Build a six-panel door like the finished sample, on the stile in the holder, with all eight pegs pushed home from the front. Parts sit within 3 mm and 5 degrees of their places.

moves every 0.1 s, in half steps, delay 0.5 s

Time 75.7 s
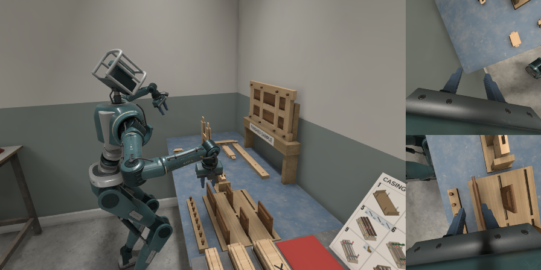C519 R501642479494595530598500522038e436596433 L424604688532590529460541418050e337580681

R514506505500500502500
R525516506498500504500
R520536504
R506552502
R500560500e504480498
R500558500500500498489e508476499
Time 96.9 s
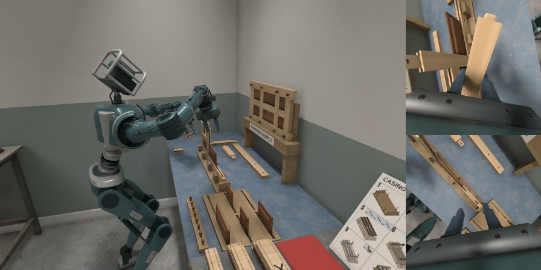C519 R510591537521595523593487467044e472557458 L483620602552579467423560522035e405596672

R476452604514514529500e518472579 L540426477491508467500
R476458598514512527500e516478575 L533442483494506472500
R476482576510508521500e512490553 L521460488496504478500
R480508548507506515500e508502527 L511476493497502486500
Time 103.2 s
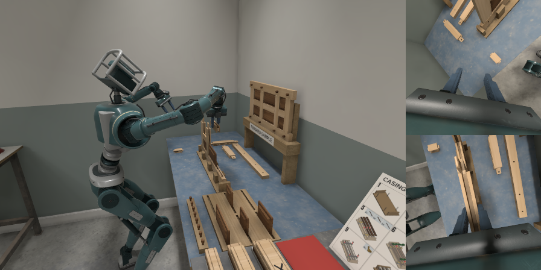C519 R515600570493595530598500521021e487557485 L435600673545588514440541431050e345582683

L484504523504484504500
L493502511502490502500
L498500504
hold
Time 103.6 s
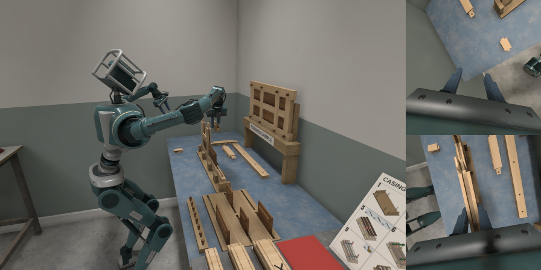C519 R515600570493595530598500521021e487557486 L427603684535590524454539420050e338581681

hold
hold
R484526505500498500500
R473548512
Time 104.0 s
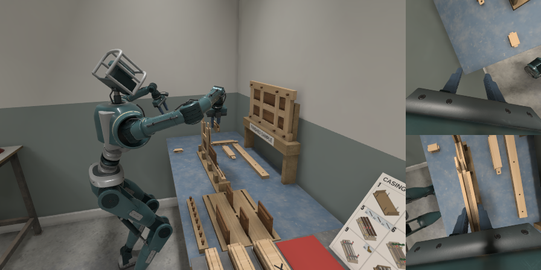C519 R515600570493595530598500521021e487557486 L424604688532591528460539417050e337581681

R479544510500498500500
R492520503
R498512500e498496498
R500514500e500500500
R500514500e500502500
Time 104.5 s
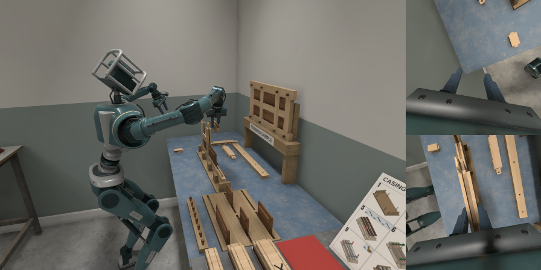C519 R512603571493595530598500521021e487559485 L424604688532591528460539417050e337581681

R500514500
hold
hold
hold
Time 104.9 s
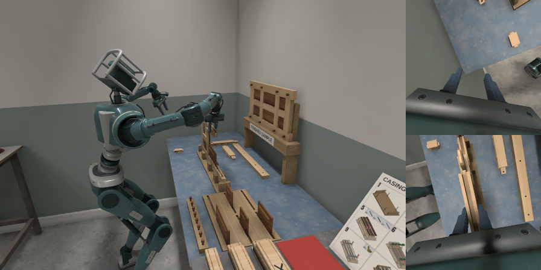C519 R511608572493595530598500522021e487559485 L424604688532591528460539417050e337581681

R500510500
R500524500
R500548500
R500568502
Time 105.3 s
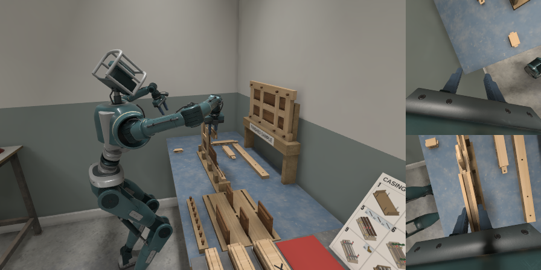C519 R511611572493595530598500522021e488560485 L424604688532591528460539417050e338581681

R500578502
R500574500e506524502
R500550500
R500526502
